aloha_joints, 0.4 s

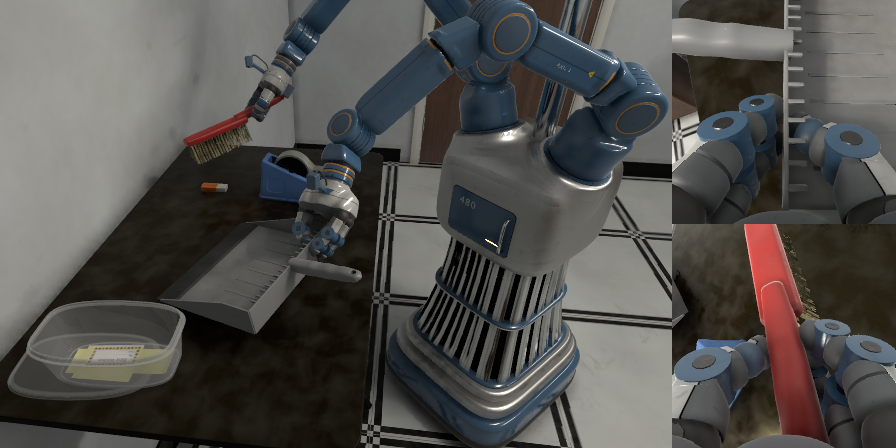R joints 30 22 -15 104 71 30 12, 505 -470 916, 72 10 -68, -29 -85 -44, 9, tips 0 -17 114, 15 18 117, -15 11 115. L joints -36 68 -18 74 108 -43 17, 662 -6 852, 66 37 -66, 45 -89 -5, 0, tips 0 11 115, 15 -7 118, -15 -9 119. Torso joints 91. Camera 1044 544 1359, -50 -65 -57, -79 61 0
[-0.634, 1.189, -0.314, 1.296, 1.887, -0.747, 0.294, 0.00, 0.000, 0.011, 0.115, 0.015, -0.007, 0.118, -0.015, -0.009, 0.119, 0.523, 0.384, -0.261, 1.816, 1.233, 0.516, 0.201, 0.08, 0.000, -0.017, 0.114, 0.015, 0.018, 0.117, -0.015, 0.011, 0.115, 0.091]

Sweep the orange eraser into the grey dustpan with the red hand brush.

[-0.639, 1.186, -0.319, 1.304, 1.879, -0.741, 0.309, 0.00, 0.000, -0.007, 0.100, 0.015, 0.008, 0.108, -0.015, 0.010, 0.106, 0.724, 0.554, -0.274, 1.560, 1.113, 0.935, 0.048, 0.00, 0.000, 0.000, 0.101, 0.013, -0.004, 0.101, -0.014, 0.010, 0.115, 0.091]
